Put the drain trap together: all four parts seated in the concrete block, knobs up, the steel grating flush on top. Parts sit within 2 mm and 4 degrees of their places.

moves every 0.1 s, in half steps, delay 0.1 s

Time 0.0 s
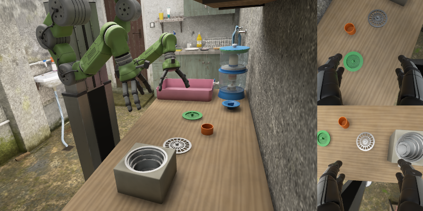C523 R477577442527596501475508403126t518426647i518574647m482574647r482426647e402554476 L515590515506591458400502490126t518574647i518426647m482426647r482574647e446570559

hold
B499503501
B497512504
B494523509
B491535513
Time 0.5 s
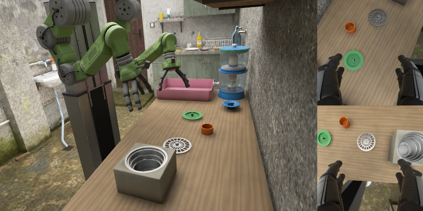C523 R479577446527596502476509403126t518426647i518574647m482574647r482426647e404554480 L516590519507591459401503489126t518574647i518426647m482426647r482574647e446570564

B488545517
B486554520
B484558522
B483561523
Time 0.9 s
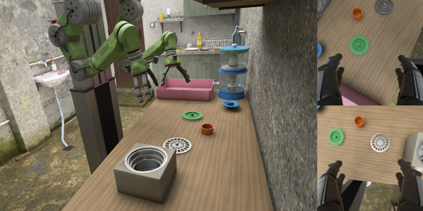C523 R487577472527596503482508402126t518426647i518574647m482574647r482426647e410554500 L520591547509591458401502484126t518574647i518426647m482426647r482574647e448570586

B483561523
B484559523
B486554521
B488547518
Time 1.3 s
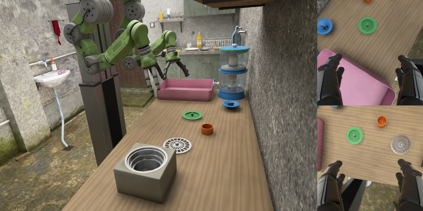C523 R495576501527596504488508401126t518426647i518574647m482574647r482426647e416554524 L523590578511590459403502478126t518574647i518426647m482426647r482574647e449570612

B490538514
B493527510
B497515506
hold
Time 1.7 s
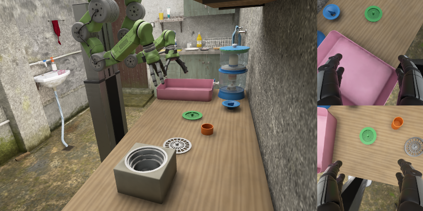C523 R498576516527596505491507401126t518426647i518574647m482574647r482426647e419554536 L523590594513590459403502475126t518574647i518426647m482426647r482574647e448570625

hold
hold
R500500500 L500500500
hold
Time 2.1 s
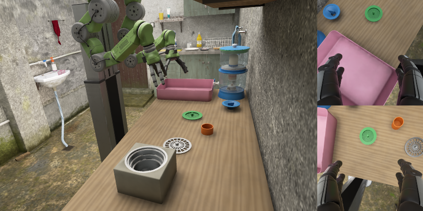C523 R498577514527596506491508401126t518426647i518574647m482574647r482426647e419554536 L523590592513591460403502475126t518574647i518426647m482426647r482574647e448570625

hold
R502500502498496500500t500505500i500495500m500495500r500505500
R506504494496492500500t500511500i500489500m500489500r500511500
R511510486494484498500t500512500i500489500m500489500r500511500
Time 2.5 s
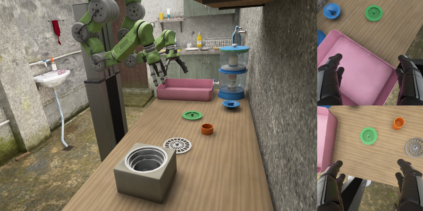C523 R499577515527596505494507400121t518431647i518568647m482568647r482432647e420554535 L523590594513590459403502474126t518574647i518426647m482426647r482574647e448570625

R515514483492478498500t500510499i500489499m500489499r500511499
R519518481488472498500t500507500i500489500m500489500r500511500
R523520479484466497500t500505500i500489500m500489500r500511500
R527520477482460497500t500505500i500488500m500488500r500512500
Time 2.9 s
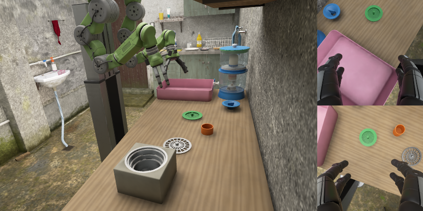C523 R503581510527596502513499401096t518443647i518554647m482554647r482446647e423558534 L523590593513591460403502475126t518574647i518426647m482426647r482574647e448570625

R531522473482458497500t500506500i500489500m500489500r500511500
R533524471480456497500t500507500i500489500m500489500r500511500
R533524471480456497500t500508500i500488500m500488500r500512500e535532487 Le500498500
R533524471480454499500t500509500i500488500m500488500r500512500
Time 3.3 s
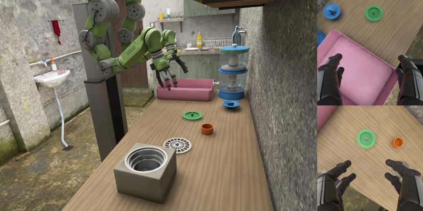C523 R509586505529596498543486411075t518451647i518541647m482541647r482459647e430564531 L523590593513591460403502475126t518574647i518426647m482426647r482574647e448570625

R533522471480454499500t500509500i500488500m500488500r500512500
R535522473478454499500t500509500i500488500m500488500r500512500
R535522475478456499500t500510500i500488500m500488500r500512500
R535522475478456501500t500512500i500487500m500487500r500512500
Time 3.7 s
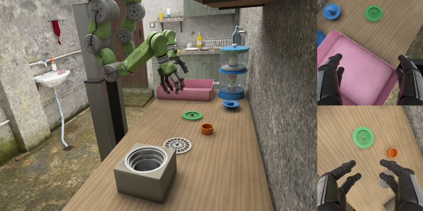C523 R517591499530595494569474432049t518462647i518527647m482527647r482473647e436568529 L524590593513591460403502475126t518574647i518426647m482426647r482574647e448570625

R535522475480456501500t500512500i500493500m500493500r500507500
R535522475480454501500t500512500i500494500m500494500r500506500
R535522475480454501500t500512500i500496500m500496500r500504500
R535520477478456503500t500503499i500493498m500493498r500507498
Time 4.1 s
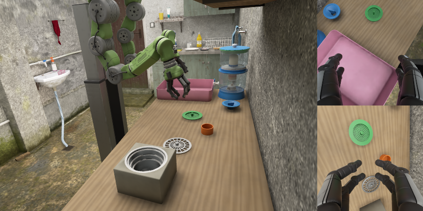C523 R525595493531595490587468461026t518477647i518519647m482519647r482481647e442571526 L524590593513591460403502475126t518574647i518426647m482426647r482574647e448570625

R535520477478456503500t500511496i500481493m500481493r500519493
R535520479478456503500t500504500i500500499m500500499r500501500
R535522479478456503500t500509498i500492497m500492497r500508497
R537520479478454503500t500497502i500510503m500509503r500491503
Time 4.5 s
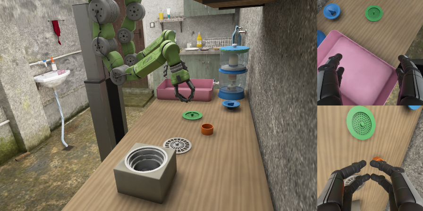C523 R532600489532594486594467495010t518485645i518510644m482510644r482490645e447572524 L524590593513591460403502475126t518574647i518426647m482426647r482574647e448570625

R537520479478454505500t500498501i500507503
R535520481478456505500m500508503
R535520483478456505500
R535522483478456505500i500501500
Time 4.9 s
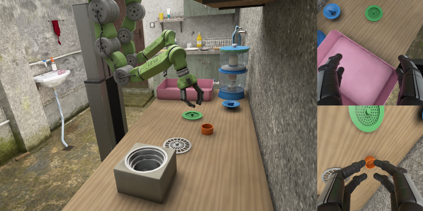C523 R540605484533593482592473530018t518483646i518517647m482516646r482484646e452572523 L524590593513591460403502475126t518574647i518426647m482426647r482574647e448570625

R535522483478456507500
R535522483478458507500
R535520485478458507500
R531520487480460507500
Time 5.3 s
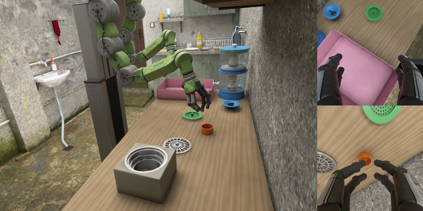C523 R548610480534591478579485560018t518483646i518517646m482517647r482484646e457571521 L524590593513591460403502475126t518574647i518426647m482426647r482574647e448570625

R528518489482464507500
R522516491484470505500
R516512493486476503500
R512508494490482502500
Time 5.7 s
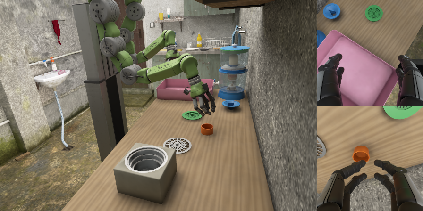C523 R553613478535590475564497577018t518483646i518517646m482517647r482484646e460571520 L524590593513591460403502475126t518574647i518426647m482426647r482574647e448570625

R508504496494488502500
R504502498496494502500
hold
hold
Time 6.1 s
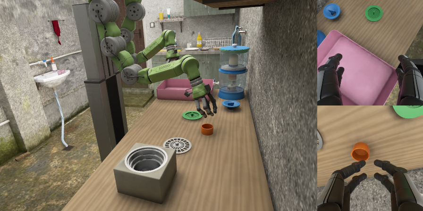C523 R555614478535590474559500581018t518483646i518517646m482517647r482484646e461570520 L524590593513591460403502475126t518574647i518426647m482426647r482574647e448570625

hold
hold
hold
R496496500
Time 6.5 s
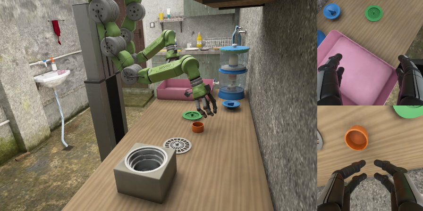C523 R555614478535590474559500580018t518483646i518517646m482517647r482484646e461570520 L524590593513591460403502475126t518574647i518426647m482426647r482574647e448570625

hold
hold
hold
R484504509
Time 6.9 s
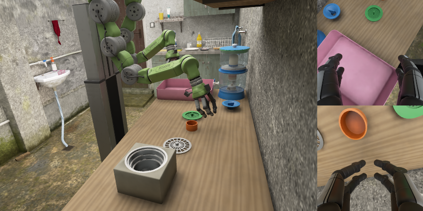C523 R554614477535590474559500580018t518483646i518517646m482517647r482484646e461571520 L524590593513591460403502475126t518574647i518426647m482426647r482574647e448570625

R469510519
R455516528
R449520532
R447526532
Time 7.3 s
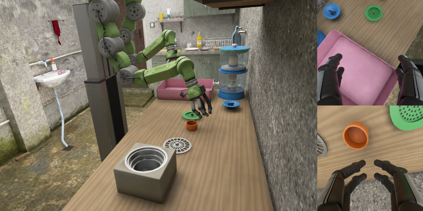C523 R546617482535590474560500580018t518483646i518517646m482517647r482484646e452573523 L524590593513591460403502475126t518574647i518426647m482426647r482574647e448570625

R455528526
R471530517
R488530508
R496528502
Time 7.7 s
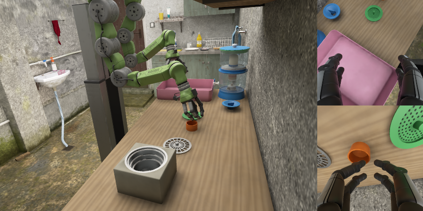C523 R540623486535590474560500580018t518483646i518517646m482517647r482484646e445575526 L523590593513591460403502475126t518574647i518426647m482426647r482574647e448570625

R498524500
R498514500
hold
R498500502500500498500
